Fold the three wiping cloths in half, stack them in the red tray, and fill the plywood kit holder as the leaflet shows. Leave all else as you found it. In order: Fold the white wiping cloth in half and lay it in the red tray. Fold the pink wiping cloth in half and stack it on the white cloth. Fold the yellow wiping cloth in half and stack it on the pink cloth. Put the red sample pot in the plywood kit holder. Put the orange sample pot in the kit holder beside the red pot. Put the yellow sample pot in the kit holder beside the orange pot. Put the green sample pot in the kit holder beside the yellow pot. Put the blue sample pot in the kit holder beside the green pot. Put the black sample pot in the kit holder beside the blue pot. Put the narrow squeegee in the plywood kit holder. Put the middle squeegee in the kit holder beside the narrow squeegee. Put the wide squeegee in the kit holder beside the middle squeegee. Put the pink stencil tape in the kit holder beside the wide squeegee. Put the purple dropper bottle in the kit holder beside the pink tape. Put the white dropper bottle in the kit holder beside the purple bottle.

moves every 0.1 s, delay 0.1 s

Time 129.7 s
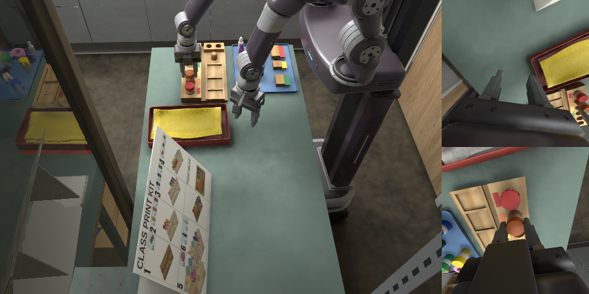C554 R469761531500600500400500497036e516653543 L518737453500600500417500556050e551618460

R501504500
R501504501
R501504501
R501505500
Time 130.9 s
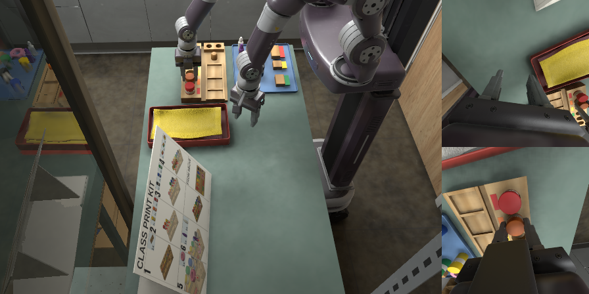C554 R469765531500600500400500497036e515657542 L518737453500600500417500556050e550618460

hold
hold
R501499500500500500512
hold
hold
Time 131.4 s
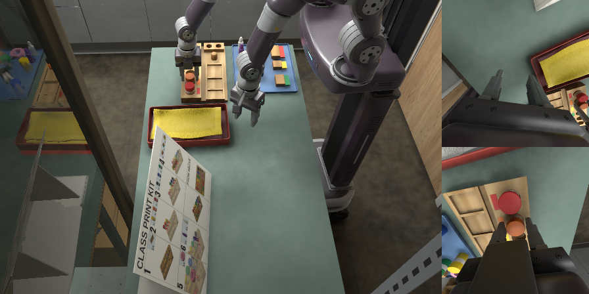C554 R469765531500600500400500497048e515657542 L518737453500600500417500556050e551618460

R501499501
hold
hold
R501495500
R501489500
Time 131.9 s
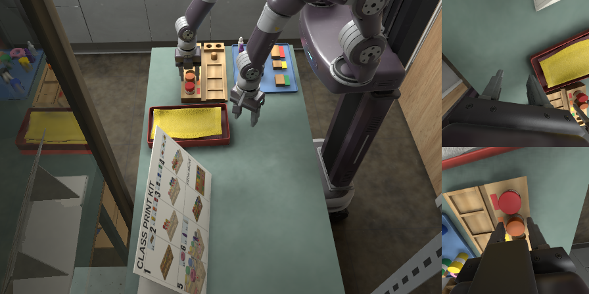C554 R469765531500600500400500497048e515656542 L518737453500600500417500556050e551618460

R501480501
R503473502
R511469507
R520470512
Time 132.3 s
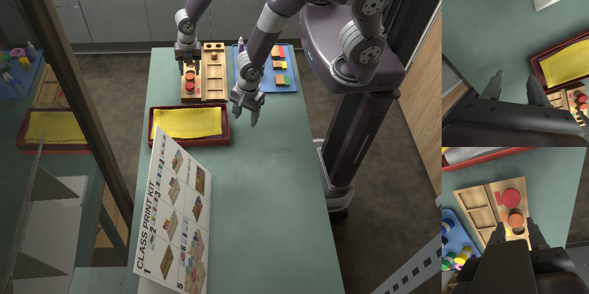C554 R471755532500600500400500497048e518647544 L518737453500600500417500556050e551618460

R527477517
R532485520
R534492522
R535497522
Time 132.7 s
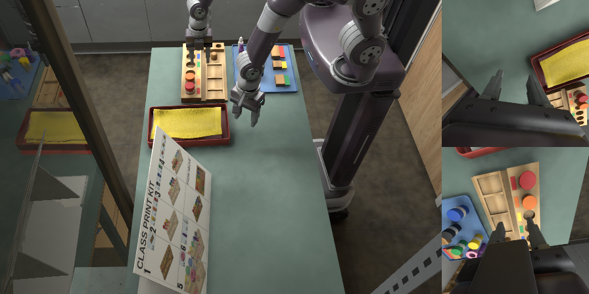C554 R483748539499600500400499497048e524634548 L518737453500600500417500556050e550618460

R536500522
R536501522
R536501523
R536501522
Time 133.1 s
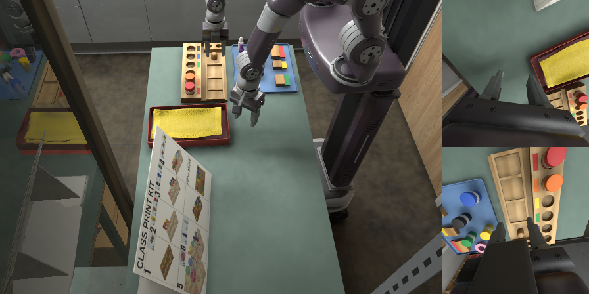C554 R498748548499600500400499497048e529628553 L518737453500600500417500556050e550618460

R536501522
R535502522
R535506522
R533510520
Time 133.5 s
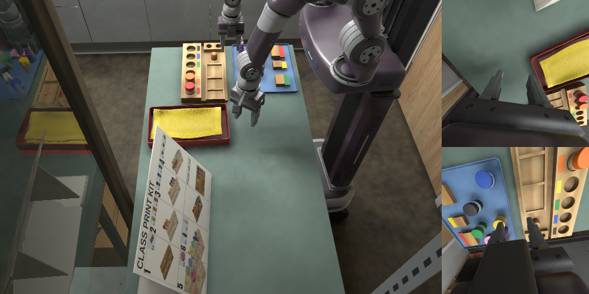C554 R513750557500600499400500497048e533625558 L518737453500600500417500556050e550618460

R527516516
R520519512
R513516508
R509510505
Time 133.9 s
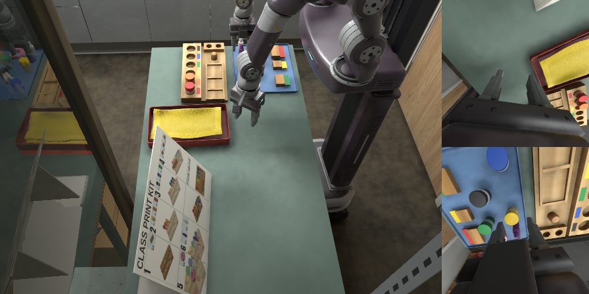C554 R521757562500600500400500497048e533630562 L518737453500600500417500556050e550618460

R505505502
hold
hold
hold
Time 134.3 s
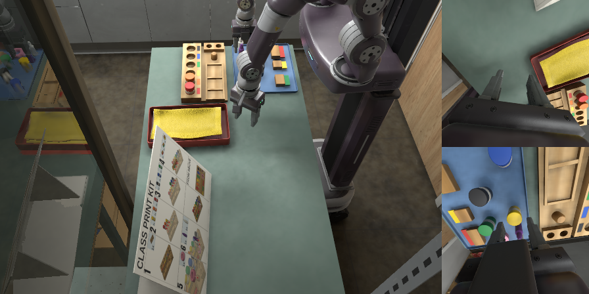C554 R523758563500600500400500497048e533632562 L518737453500600500417500556050e550618460

R501501500
R502503500
R502506501
R502509501
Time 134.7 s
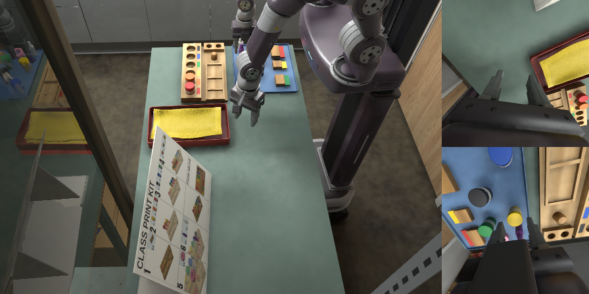C554 R523759563500600500400500497048e534633562 L518737453500600500417500556050e550618460

R502512500
R501513500
R501513500
R501511500
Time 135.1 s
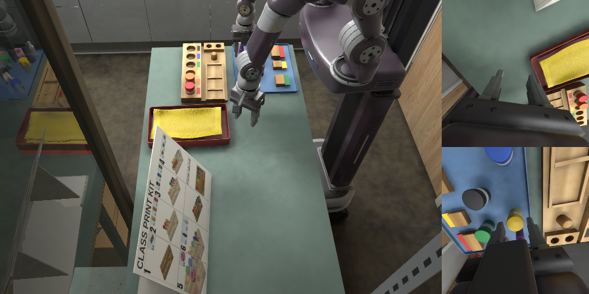C554 R523765563500600500400500497048e533639562 L518737453500600500417500556050e550618460

R501507500
R501504500
hold
R501500500
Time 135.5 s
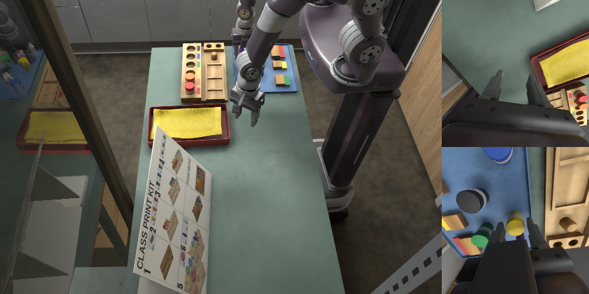C554 R523768563500600500400500497048e533641562 L518737453500600500417500556050e550618460

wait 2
R501499500500500500496
hold
R501499500500500500496
hold
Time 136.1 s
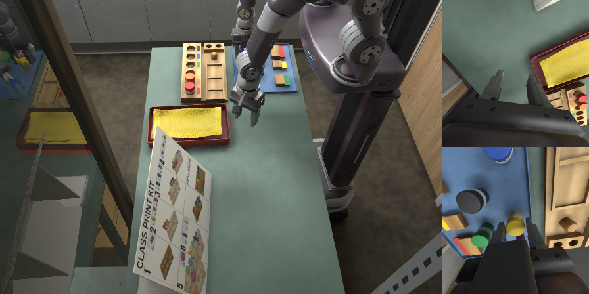C554 R523768563500600500400500497040e533641562 L518737453500600500417500556050e550618460

R501500500500500500496
hold
R501500500500500500496
hold
R501499500500500500496
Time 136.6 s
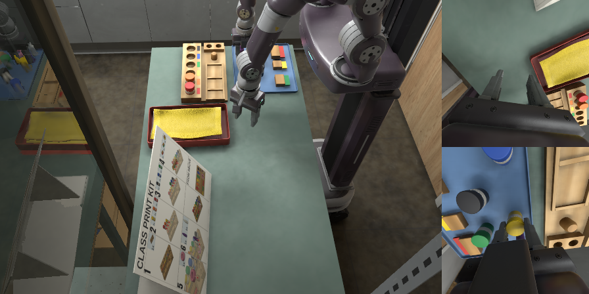C554 R523768563500600500400500497036e533641562 L518737453500600500417500556050e550618460

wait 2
R501496501
R501491501
R501482500
R500474500
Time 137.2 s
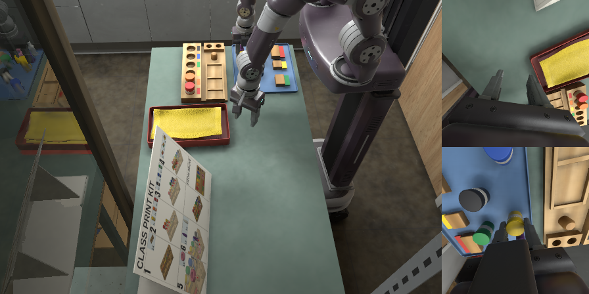C554 R523764563500600500400500497036e534637562 L518737453500600500417500556050e550618460

R498468499
R494467497
R485471494
R476478491
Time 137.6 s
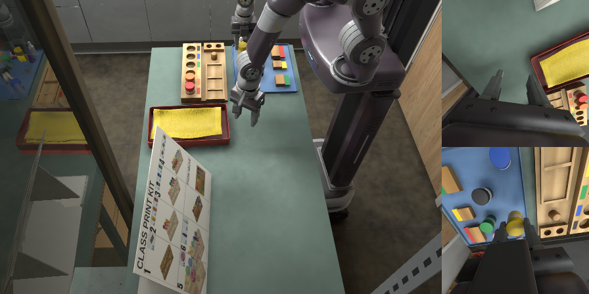C554 R520751562500600500400500497036e537626562 L518737453500600500417500556050e550618460

R469486488
R466492487
R465495486
R466496486
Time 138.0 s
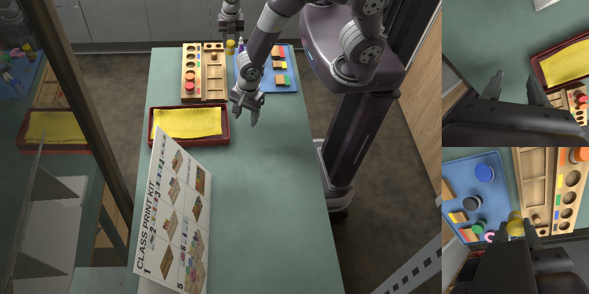C554 R506747557501600500400501497036e534626558 L518737453500600500417500556050e550618460

R466497487
R466498487
R466500487
R466502487
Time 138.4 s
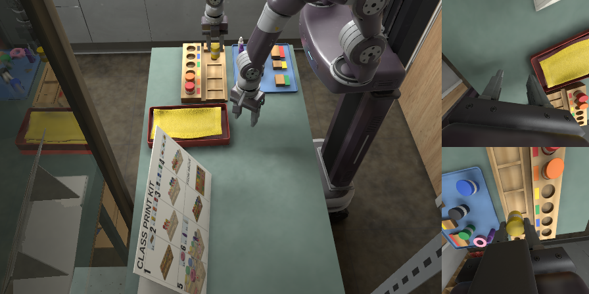C554 R491747551501600500400501497036e528631555 L518737453500600500417500556050e550618460

R467504487
R467505487
R468508487
R470512488
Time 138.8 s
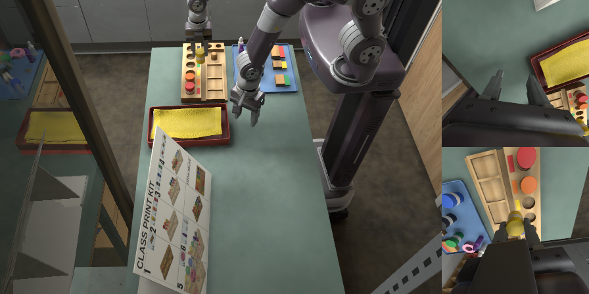C554 R476750546501600500400501497036e521640552 L518737453500600500417500556050e551618460

R477517492
R486520495
R494517498
R499511500
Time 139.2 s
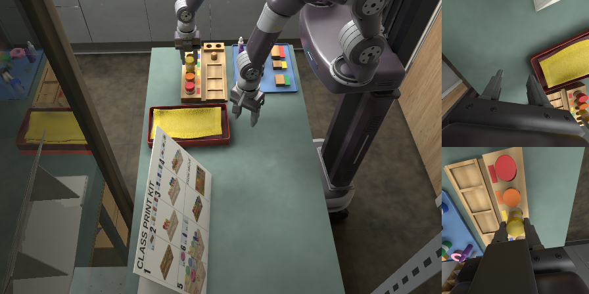C554 R469758544501600500400501497036e517650550 L518737453500600500417500556050e551618460

R501505500
hold
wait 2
R502500501
R502502502
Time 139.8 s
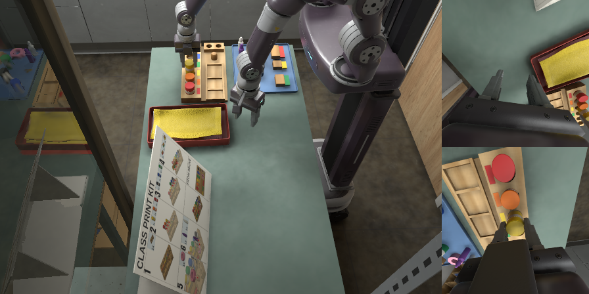C554 R469759543500600500400500497036e516651550 L518737453500600500417500556050e551618460

R502504502
R501504501
R501504500
R501504500
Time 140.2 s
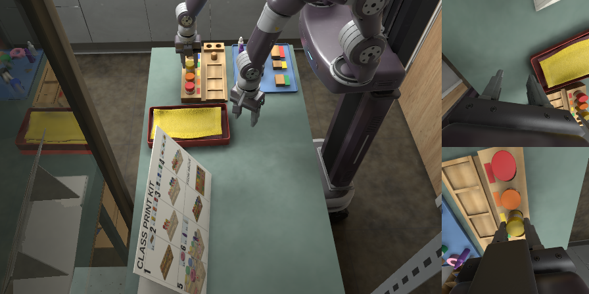C554 R469761544500600500400500497036e516653550 L518737453500600500417500556050e551618460

R501504500
R501504500
R501504500
R501504500
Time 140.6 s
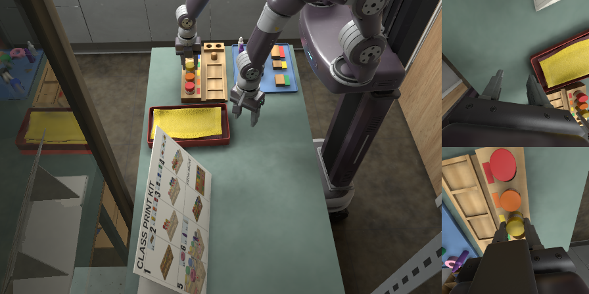C554 R469763544500600500400500497036e516654550 L518737453500600500417500556050e551618460

R501503501
R501504501
R501504500
R501504500
